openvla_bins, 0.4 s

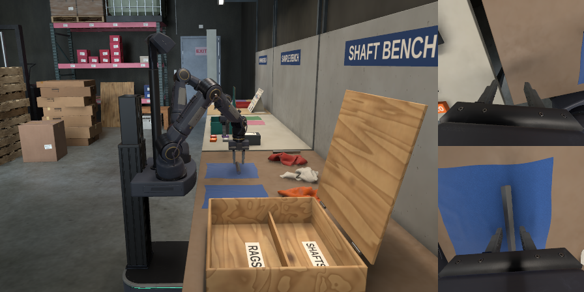R 108 87 1893, 1 97 23, 100 -1 1, 36. L 46 -83 2253, 1 97 23, -32 23 -92, 57. Base. Camera 1374, -1 -97 -23

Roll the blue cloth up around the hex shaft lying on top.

138 127 114 128 128 128 84 154 146 87 129 178 141 84 128 128 128
